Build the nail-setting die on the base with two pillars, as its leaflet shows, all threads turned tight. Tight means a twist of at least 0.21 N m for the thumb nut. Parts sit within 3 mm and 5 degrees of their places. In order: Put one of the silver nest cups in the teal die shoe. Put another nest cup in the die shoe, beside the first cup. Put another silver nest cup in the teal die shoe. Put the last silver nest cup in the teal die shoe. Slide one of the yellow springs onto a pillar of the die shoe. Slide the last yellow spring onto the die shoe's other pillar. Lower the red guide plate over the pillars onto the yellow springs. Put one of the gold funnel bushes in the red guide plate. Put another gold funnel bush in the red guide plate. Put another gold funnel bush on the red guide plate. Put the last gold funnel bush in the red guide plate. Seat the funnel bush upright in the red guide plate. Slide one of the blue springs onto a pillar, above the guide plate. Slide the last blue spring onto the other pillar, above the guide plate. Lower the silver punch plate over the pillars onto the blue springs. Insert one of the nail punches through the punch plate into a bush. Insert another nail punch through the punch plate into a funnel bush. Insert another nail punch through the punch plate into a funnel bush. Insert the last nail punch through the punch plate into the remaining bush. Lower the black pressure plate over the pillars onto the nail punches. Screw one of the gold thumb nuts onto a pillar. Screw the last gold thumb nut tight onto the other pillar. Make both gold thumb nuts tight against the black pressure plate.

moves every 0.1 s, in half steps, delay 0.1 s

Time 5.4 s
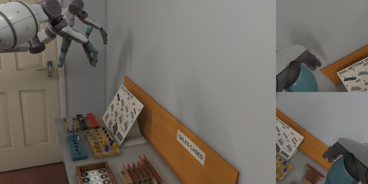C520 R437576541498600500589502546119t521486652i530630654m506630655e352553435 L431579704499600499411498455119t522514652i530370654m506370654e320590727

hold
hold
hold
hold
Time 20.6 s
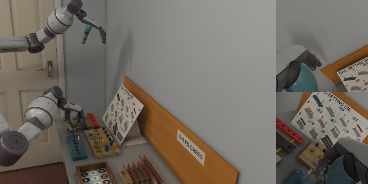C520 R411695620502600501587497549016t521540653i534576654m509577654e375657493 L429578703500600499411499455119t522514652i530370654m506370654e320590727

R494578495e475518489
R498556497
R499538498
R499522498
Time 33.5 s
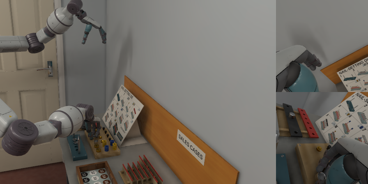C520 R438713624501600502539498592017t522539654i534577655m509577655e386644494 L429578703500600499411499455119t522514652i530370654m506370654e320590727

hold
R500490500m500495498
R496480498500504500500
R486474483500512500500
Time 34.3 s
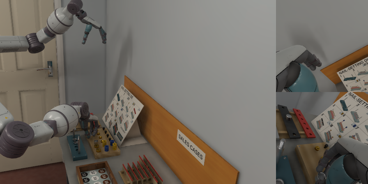C520 R434708619501600502550498586017t522539654i534577655m509576655e383644488 L429578703500600499411499455119t522514652i530370654m506370654e320590727

R461502456500538500500t501514496e465512461
R462502458500538500500m500492497e465512466
R460504458500538500500e466514470
R458508456498534501500
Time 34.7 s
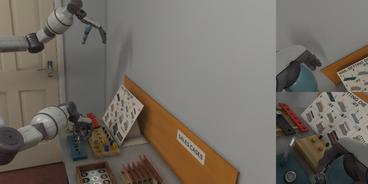C520 R426707610501600502571497571016t522540653i534577654m509577655e375646479 L429577703500600499411499455119t522514652i530370654m506370654e320590727

R461512456499530498500
R473512470499520498500
R482514481498512501500
R494508492498504501500
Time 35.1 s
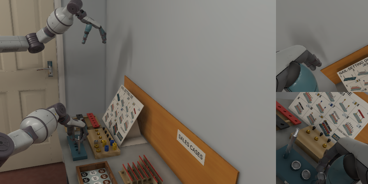C520 R418709602502600502584497554016t522540653i534577654m509576655e369649473 L429577703500600499411499455119t522514652i530370654m506370654e320590727

hold
hold
hold
hold
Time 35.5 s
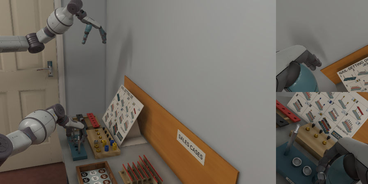C520 R418710601502600501585498553016t522540653i534577654m509576655e368649473 L429578703500600499411499455119t522514652i530370654m506370654e320590727

R498510501
R498520501500502500500
R498524501
R501516502
R503508500t501512497m500493498
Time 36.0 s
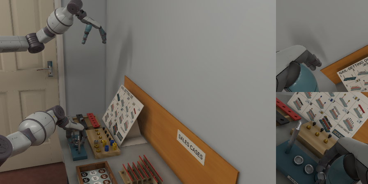C520 R417713601502600501585498552016t522540653i534577654m509576655e367651474 L429578703500600499411499455119t522514652i530370654m506370654e320590727

Rt501509498i499496499m500494498
hold
hold
Rt500508498i499497499m500496498
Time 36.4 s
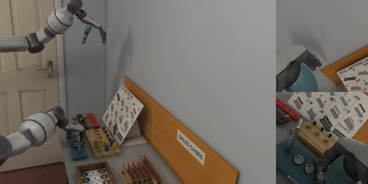C520 R417714601502600501585498552017t522539653i534577654m509577655e367651474 L429578703500600499411499455119t522514652i530370654m506370654e320590727

Rt500503499i500499499m500499499
Rt500499500i501500500m500501500
Ri500501500
Rt500499500
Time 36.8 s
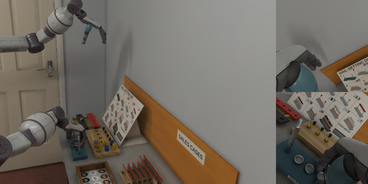C520 R417714601502600501585498552019t522539653i534578654m509578655e367651474 L429578703500600499411499455119t522514652i530370654m506370654e320590727

Rt500499500i499501500m500501500
Rt500496500i500503500m500503500
Rt500493500i500506500m500507500
Rt500493500m500505499
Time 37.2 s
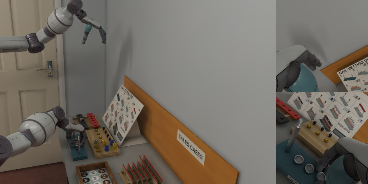C520 R417714601502600501585498552022t522537653i534580655m509579655e367651474 L429578703500600499411499455119t522514652i530370654m506370654e320590727

Rt500494500i500502500
Rm500500499
Rm500499500
R500500500t499498500m500500501
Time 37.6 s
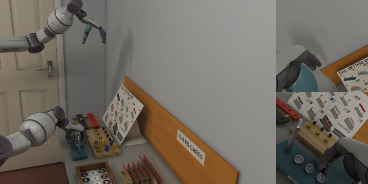C520 R417714601502600501585498552032t522531653i534584654m509584654e367651474 L429578703500600499411499455119t522514652i530370654m506370654e320590727

R500490500
R500478500
R512462503t500501500
R527456510500502500500t500502500m500500499
R554458520500506500500
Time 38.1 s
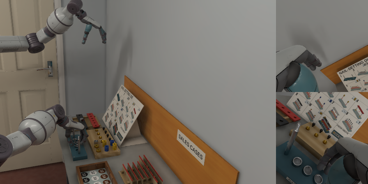C520 R418711601502600501585498552034t521530653i534584654m509584655e368650474 L429577703500600499411499455119t522514652i530370654m506370654e320590727

R575468530500508500500e537498545
R588480533500508500500t500501500
R588490533500508500500
R573502526500506500500
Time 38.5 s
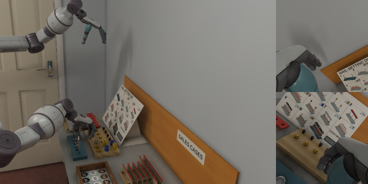C520 R432704606502600501587498548032t521531653i534584654m509584654e374650481 L429578703500600499411499455119t522514652i530370654m506370654e320590727

R557504521
R535508512500502497500
R519510506
R507508503
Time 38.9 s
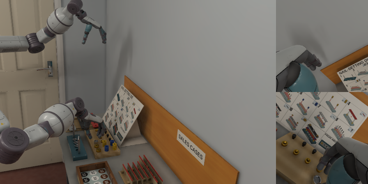C520 R444705610502600501589498546032t521532653i534584654m509584654e378651489 L429578703500600499411499455119t522514652i530370654m506370654e320590727

hold
hold
hold
R500510500500502500500
R501520502
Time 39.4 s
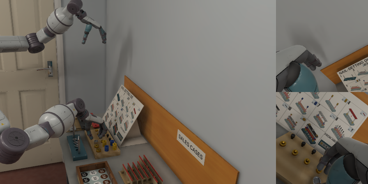C520 R445706611502600501589498545032t521532653i534584654m509584654e378652490 L429578703500600499411499455119t522514652i530370654m506370654e320590727

R501530502
R500530500t500501500i500499500m500499500
R500524500t500504500i500495500m500496500
R500516500
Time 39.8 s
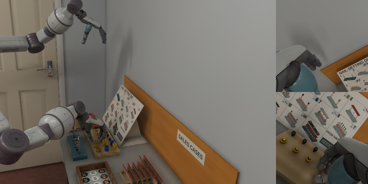C520 R445710611502600501589498545031t521532653i534583654m509584654e377654491 L429578703500600499411499455119t522514652i530370654m506370654e320590727

R500508500t500504500i500495500m500496500e503496500
Rt500503500i500495500m500496500
Rt500503500i500495500m500496500
R500500500t500504500i500495500m500495500
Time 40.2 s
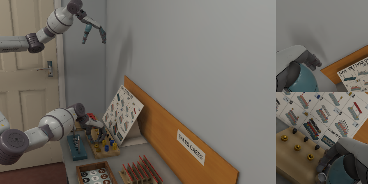C520 R445713611502600501589498545021t522536653i534577655m509579654e377654491 L429577703500600499411499455119t522514652i530370654m506370654e320590727

Rt500499500i500497500m500501500
Rt500505499i499498499m499498499
Rt501511497i499497498m499496498
Rt501513497i499496498m499495498
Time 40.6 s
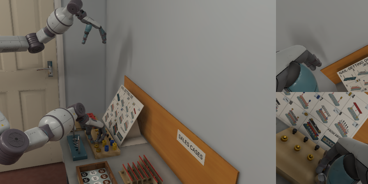C520 R445713611502600501589498545019t521536653i534574655m509578654e377654491 L429578703500600499411499455119t522514652i530370654m506370654e320590727

Rt501509498i499496499
R500494500i499495499
R500486500
R494478495
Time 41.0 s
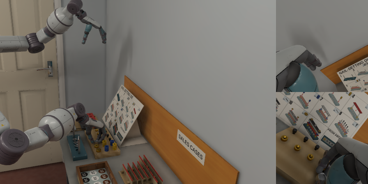C520 R445712611502600501589498545017t522539653i534574654m508577654e377654491 L429578703500600499411499455119t522514652i530370654m506370654e320590727

R479478485
R461482469
R439486453
R428492444t500509497m500495498
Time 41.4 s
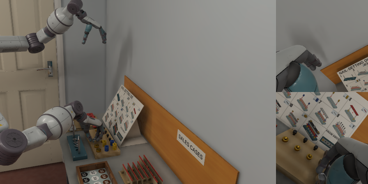C520 R441708608502600501589497545017t522538653i534574655m508577654e376652487 L429578703500600499411499455119t522514652i530370654m506370654e320590727

R425500443t500511497i499495498m500494498e467478430
R432508450t501512497i499494498e471476439
R445512458t501513497m500493498
R460514472
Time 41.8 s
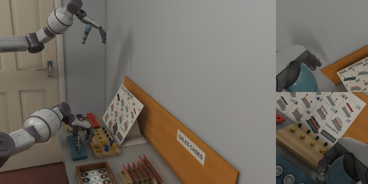C520 R427707597503600501589497545016t521539653i534574654m508577654e369648473 L429577703500600499411499455119t522514652i530370654m506370654e320589727

R477514482
R490510493
hold
hold
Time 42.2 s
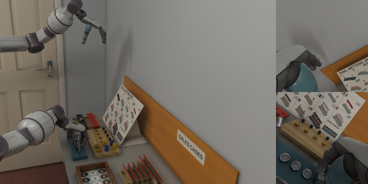C520 R421710593503600501589497545016t521539653i534574654m509577655e366647469 L429578703500600499411499455119t522514652i530370654m506370654e320589727

hold
R500510500500498503500
R502518499
R502522499
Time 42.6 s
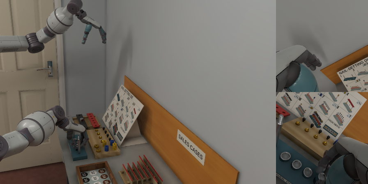C520 R421712593501600501589499545016t521539653i534574654m509577655e366647469 L429578703500600499411499455119t522514652i530370654m506370654e320589727

R502518499
R500510500
hold
hold
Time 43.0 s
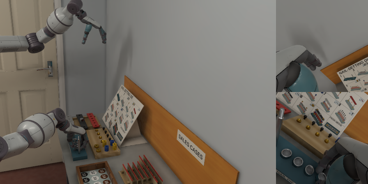C520 R421714593501600501589499545016t521539653i534574654m509577655e365648469 L429578703500600499411499455119t522514652i530370654m506370654e320589727

hold
Rt501509498i499496499m500495498
Rt500503499i500499499m500498499
Rt500499500i500501500m500501500
hold
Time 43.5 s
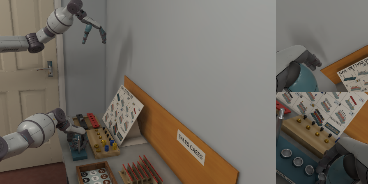C520 R421714593501600501589499545017t521538653i534574654m509577655e365648469 L429578703500600499411499455119t522514652i530370654m506370654e320589727

Ri500501500m500501500
Rt500499500i500501500m500501500
Rt500497500i500503500m500503500
Rt500494500i500508500m500506500
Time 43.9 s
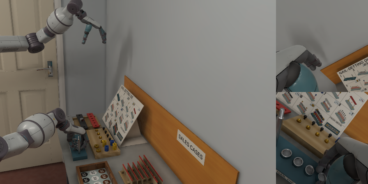C520 R421714593501600501589499545020t521537653i534576654m509579655e365648469 L429578703500600499411499455119t522514652i530370654m506370654e320589727

Rt501493500i500507500m500504500
hold
Rt501497500
hold
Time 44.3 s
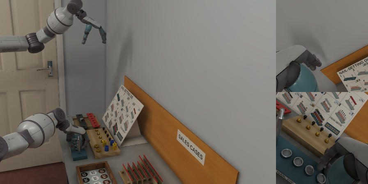C520 R421714593501600501589499545033t522530653i534583654m509584655e365648469 L429578703500600499411499455119t522514652i530370654m506370654e320589727

R500498500t500499500
R500488500
R500472500t500502500
R500444500t500503500
R502420499
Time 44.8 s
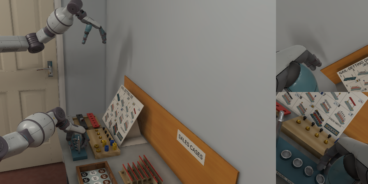C520 R421712593501600501589499545033t522530653i534583654m509584655e366647469 L429578703500600499411499455119t522514652i530370654m506370654e320589727

R507406500500496500500e527460490
R517406503500492500500e531456492
R540418504500486500500
R565434505500480500500
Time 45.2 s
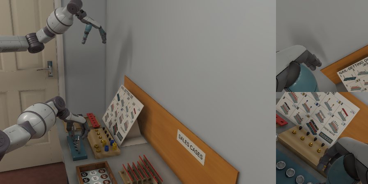C520 R422695593502600501588498548031t522532653i534583654m509584655e370640467 L429578703500600499411499455119t522514652i530370654m506370654e320590727

R588458506498474501500
R602474508500472500500
R609492508501470502500
R611506507503468500500
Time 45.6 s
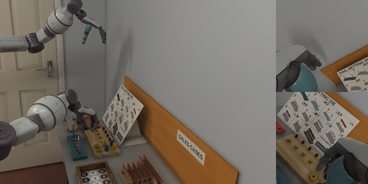C520 R438685594501600500579499561031t522532653i534583654m509584655e377634469 L429578703500600499411499455119t522514652i530370654m506370654e320590727

R609522508502468499500
R605532508502470499500
R596544507502472499500
R585552505502476499500
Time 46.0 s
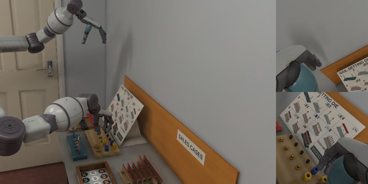C520 R460688595500600501564499577031t522532653i534583654m509584655e384633477 L429578703500600499411499455119t522514652i530370654m506370654e320590727

R562556504500482497500
R541552502500488497500
R518540502499494498500
R507528500500496500500
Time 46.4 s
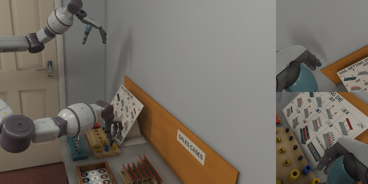C520 R473698596500600502552498585031t522532653i534583654m509584655e388636486 L429578703500600499411499455119t522514652i530370654m506370654e320590727

hold
hold
hold
hold
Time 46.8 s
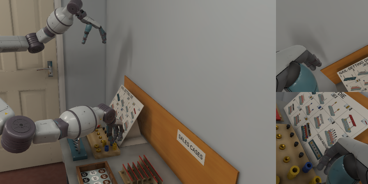C520 R474702596500600502551498586031t522532653i534583654m509584655e388637488 L429577703500600499411499455119t522514652i530370654m506370654e320589727

R498510501499500498500
R498520501499502498500
R498530501e500504503
R500528500t500501500i500499500m500497499
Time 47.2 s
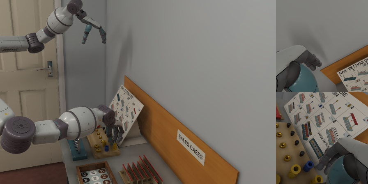C520 R474705596501600502551498586031t522532653i534583654m509584655e387638488 L429578703500600499411499455119t522514652i530370654m506370654e320590727

R502524499t500504500i500496500m500494499
R500518500m500495500
Rt499504500i500496500m500496500
Rt499503500i500495500m500496500
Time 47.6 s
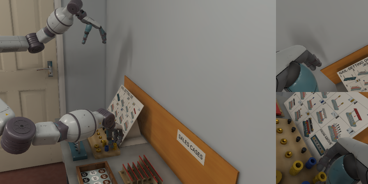C520 R474709596501600502552498586023t522536653i534580654m509579654e387639489 L429578703500600499411499455119t522514652i530370654m506370654e320590727

Rt500503500m500495500
Rt500499500i500495500m500499500
Ri500495500m500501500
Ri500495500
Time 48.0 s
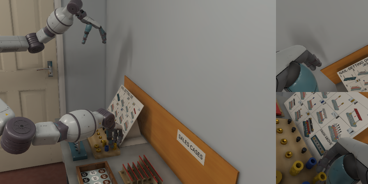C520 R474709596501600502552498586018t521536653i534575655m509576655e387639489 L429578703500600499411499455119t522514652i530370654m506370654e320590727

Rt500505499i499499499m500497499
Rt501512497i499497498m500494498
hold
R500496500i499496499
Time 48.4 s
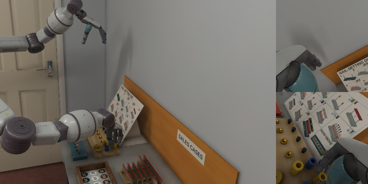C520 R474709596501600502552498586016t522538653i534573654m509575654e387639489 L429578703500600499411499455119t522514652i530370654m506370654e320590727

R500488500t501511498i499495499m500494498
R500474500t501513496i499494498m500493497
R500460500
R493444497500502500500t501514496i499493498m499492497
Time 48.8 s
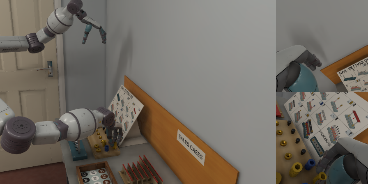C520 R474706597501600502552498586015t522539653i534573654m509575654e387638489 L429578703500600499411499455119t522514652i530370654m506370654e320590727

R481426494500506500500
R462416488500510500500
R438420483498514501500t501516496i498492498m500492497
R418434478498516501500t501517495i498491497m500491496
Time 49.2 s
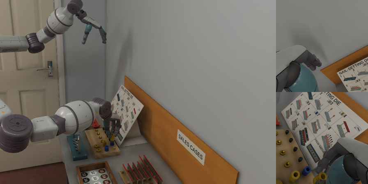C520 R469691595502600502556498583014t522539653i534573654m508575654e387633483 L429578703500600499411499455119t522514652i530370654m506370654e320590727

R406446476501518502500t501519494i498490496m500490495
R401458472501518502500m500490496
R399468472501518502500
R397478473500518503500i498491497e467468440
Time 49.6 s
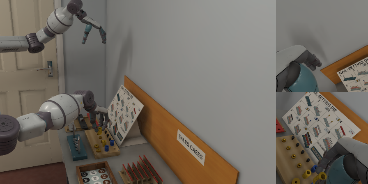C520 R450681590502600501566498575013t522539653i534572654m509575654e381628469 L429578703500600499411499455119t522514652i530370654m506370654e320590727

R400486474500516503500
R411492475498512501500
R424498480500508500500
R445504485501506502500
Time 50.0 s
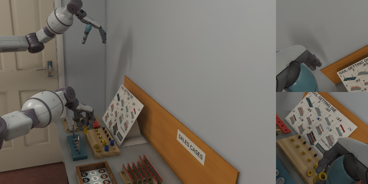C520 R431678585502600501573497568014t522540653i534572654m509575654e374622458 L429578703500600499411499455119t522514652i530370654m506370654e320589727

R467508492
R485508496
R494504499498500501500
hold
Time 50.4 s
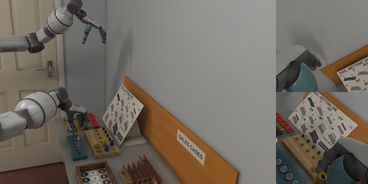C520 R425679584502600502574497567014t522540653i534572654m509575654e371620455 L429578703500600499411499455119t522514652i530370654m506370654e320589727

hold
hold
R502508499
R503516498
R500524497
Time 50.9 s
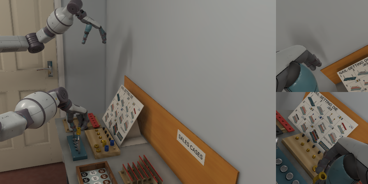C520 R425679584502600501575498567014t522540653i534572654m509575654e371621455 L429577703500600499411499455119t522514652i530370654m506370654e320589727

R500526500
R500538500t500516495i498492497
R500548500t500513497i498494498m499492497
R500562500
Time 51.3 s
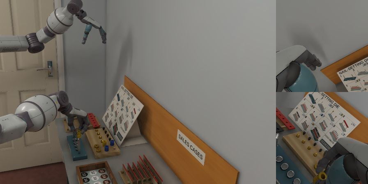C520 R425685583501600501575498567014t522540653i534572654m509575654e370623455 L429578703500600499411499455119t522514652i530370654m506370654e320589727

R500570500
R500572500t500514496m500493497
R502570499
R500562500e493524507
